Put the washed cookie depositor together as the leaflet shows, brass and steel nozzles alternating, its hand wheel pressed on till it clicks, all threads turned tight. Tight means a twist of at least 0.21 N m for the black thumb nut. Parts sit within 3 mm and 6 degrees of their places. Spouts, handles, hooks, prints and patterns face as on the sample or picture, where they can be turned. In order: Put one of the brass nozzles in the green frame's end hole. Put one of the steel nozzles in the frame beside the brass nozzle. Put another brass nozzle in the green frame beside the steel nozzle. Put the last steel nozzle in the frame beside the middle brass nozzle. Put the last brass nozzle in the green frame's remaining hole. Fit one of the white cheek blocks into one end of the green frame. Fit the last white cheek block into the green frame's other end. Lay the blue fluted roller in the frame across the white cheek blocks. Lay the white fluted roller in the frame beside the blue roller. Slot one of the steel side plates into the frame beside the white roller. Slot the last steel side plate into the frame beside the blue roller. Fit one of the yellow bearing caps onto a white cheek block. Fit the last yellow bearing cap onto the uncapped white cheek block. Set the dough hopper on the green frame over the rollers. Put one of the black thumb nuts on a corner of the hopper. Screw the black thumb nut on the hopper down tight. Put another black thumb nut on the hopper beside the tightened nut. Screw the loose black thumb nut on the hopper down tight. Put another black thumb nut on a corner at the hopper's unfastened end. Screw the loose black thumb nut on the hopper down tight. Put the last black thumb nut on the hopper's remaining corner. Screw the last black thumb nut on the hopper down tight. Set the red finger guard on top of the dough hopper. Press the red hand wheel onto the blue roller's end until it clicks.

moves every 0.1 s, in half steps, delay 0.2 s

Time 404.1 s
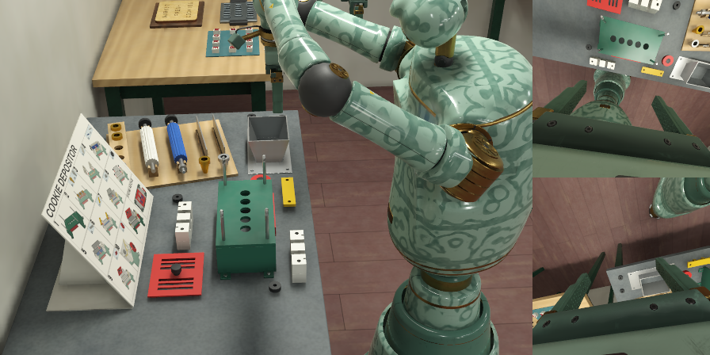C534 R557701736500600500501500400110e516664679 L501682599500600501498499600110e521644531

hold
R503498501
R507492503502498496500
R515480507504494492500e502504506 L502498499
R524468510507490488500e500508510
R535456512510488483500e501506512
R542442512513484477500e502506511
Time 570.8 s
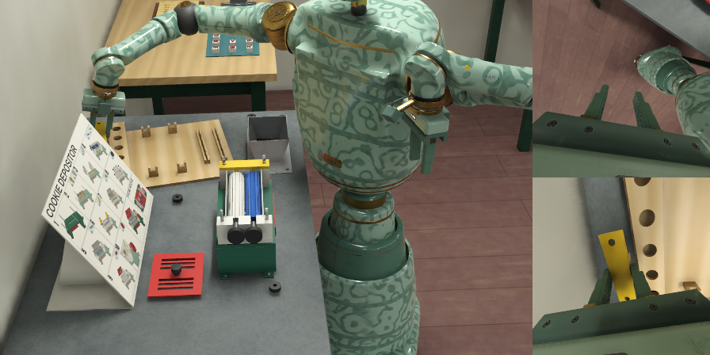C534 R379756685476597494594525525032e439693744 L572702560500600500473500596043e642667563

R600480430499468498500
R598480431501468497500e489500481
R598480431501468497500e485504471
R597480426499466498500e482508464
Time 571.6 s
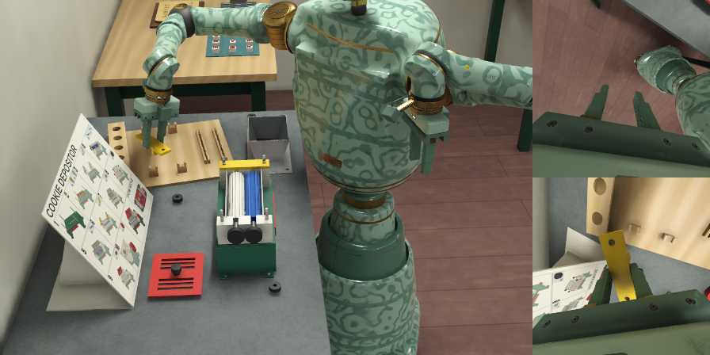C534 R421747655482597484572524565032e435694737 L572702560500600500473501596043e642666563

R577478411500466500500
R574478406499466498500
R570478404499468498500
R567478403499468498500
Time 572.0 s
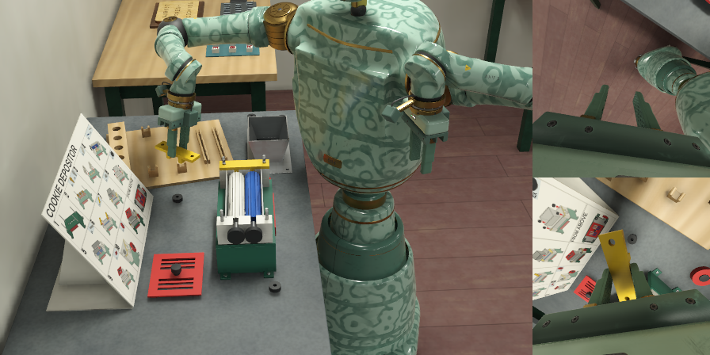C534 R439742637486597480554524581032e430696719 L572702560500600499473501596043e642667563

R566480402499470498500
R566478402497470499500
R564478403498472501500
R563478401498472501500
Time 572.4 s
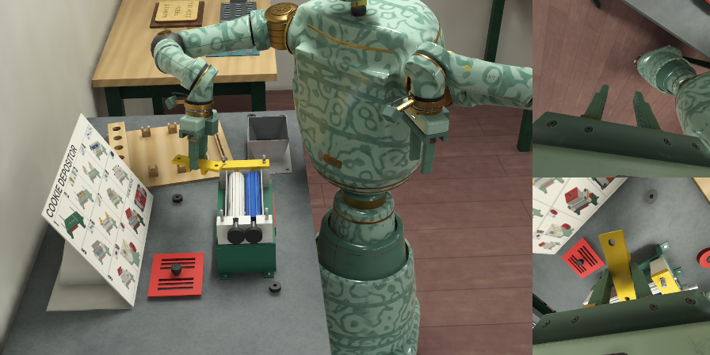C534 R452738618491597478535523591032e430696694 L572702560500600499473501596043e642667563

R563478401497474499500
R563478401497476499500
R563482404499478498500
R559490409499480498500
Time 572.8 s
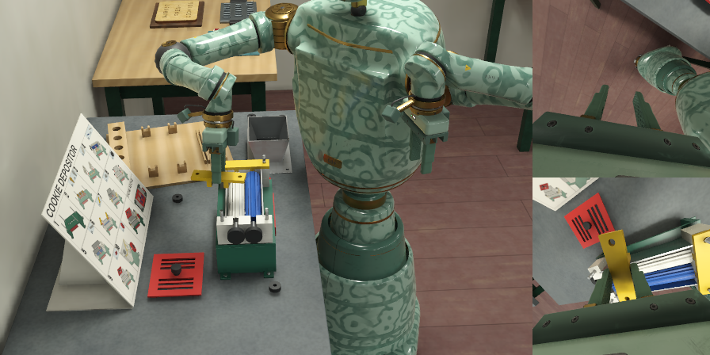C534 R468733594496597477513523596032e437693671 L572702560500600499473501596043e642667563

R541518436497486499500
R521540466497492499500
R505534489497496499500
hold
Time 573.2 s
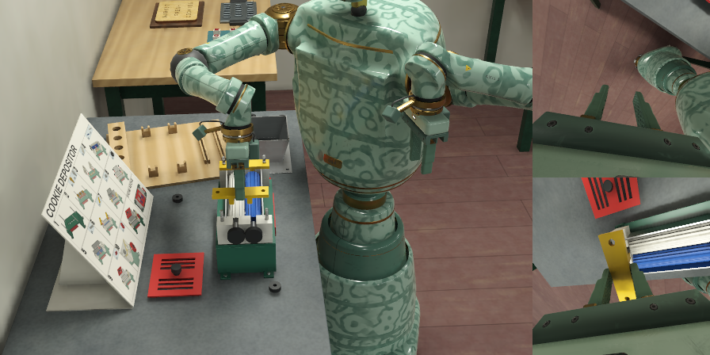C534 R481733576500597477499523597032e448691654 L572702560500600500473501596043e642667563

hold
hold
R501506502498500501500
R501514502
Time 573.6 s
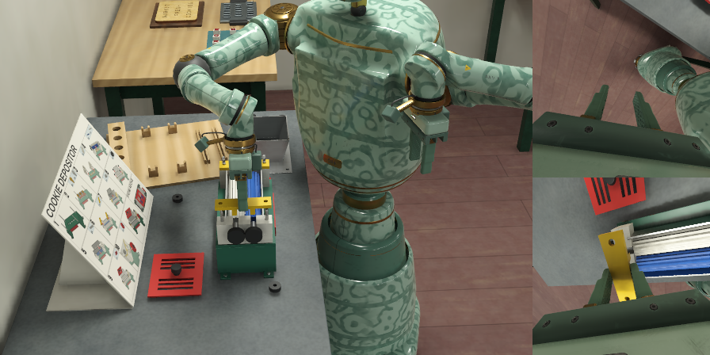C534 R481737574501597476497524597032e449694653 L572702560500600500473500596043e642667563

R500516500498500501500
R500512500
R498512501
R498512501
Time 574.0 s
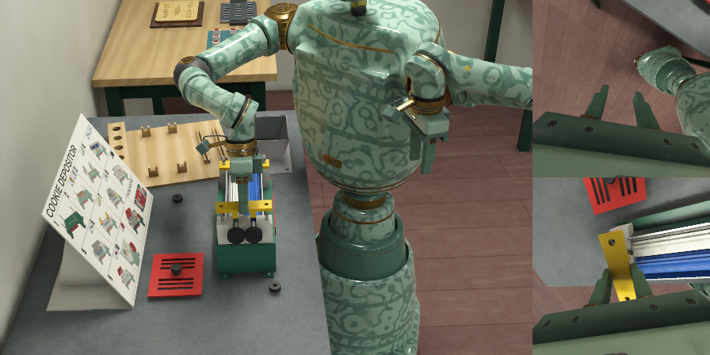C534 R481740574500597475497525597032e449695653 L572702560500600500473500596043e642667563

R500508500
R501504502
R501502502
hold
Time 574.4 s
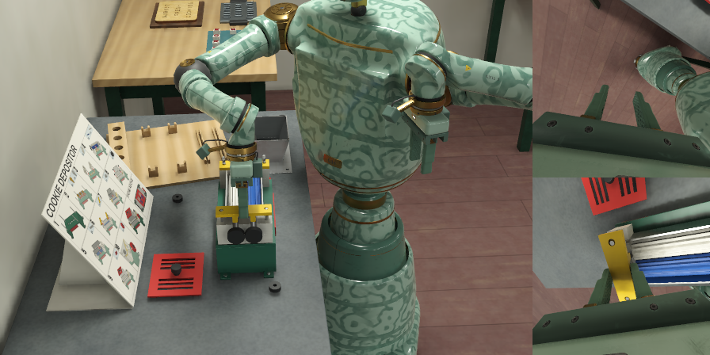C534 R481742574500597475497525597032e449697654 L572702560500600500473500596043e642667563

hold
R500504500
R500510500
R501510502
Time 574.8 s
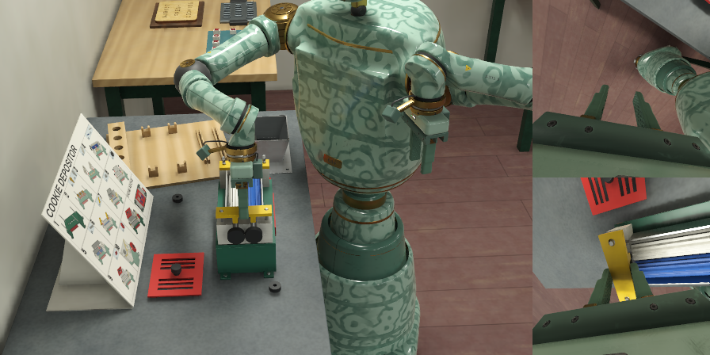C534 R481743574500597475497525597032e449697654 L572702560500600500473500596043e642667563

R501504502
R501502502
hold
hold
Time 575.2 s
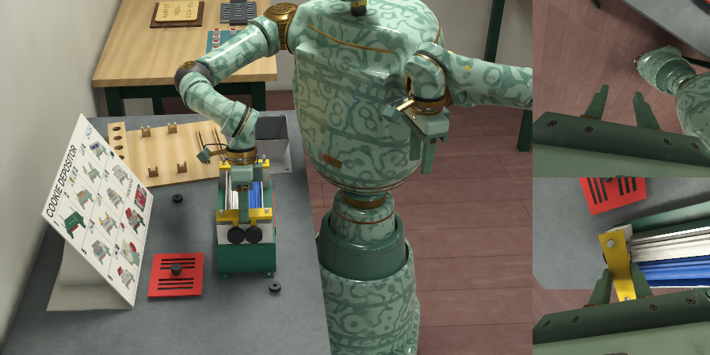C534 R481745574500597475497525597032e449698654 L572702560500600500473500596043e642667563

R499500503
hold
R497500499
R499500498
R501498497
